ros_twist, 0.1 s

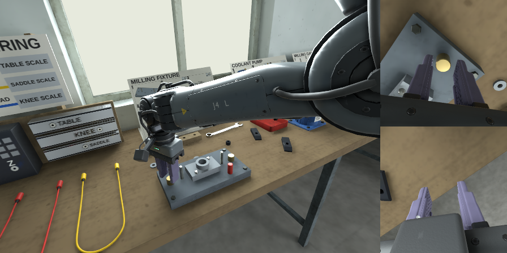R 202 -289 120, 0 1 -100, -48 -88 -1, 40. L 268 341 58, 1 0 -100, 86 50 1, 32. Base. Camera -128 426 414, 82 -34 -46, -42 -91 -7

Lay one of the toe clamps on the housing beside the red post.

right_twist: {linear: {x: 0.000, y: 0.000, z: 0.000}, angular: {x: 0.00, y: 0.00, z: 0.00}}
right_gripper: {position: 0.040}
left_twist: {linear: {x: -0.019, y: -0.011, z: 0.127}, angular: {x: -0.02, y: 0.03, z: 1.08}}
left_gripper: {position: 0.040}
cmd_vel: {linear: {x: 0.000, y: 0.000}, angular: {z: 0.00}}
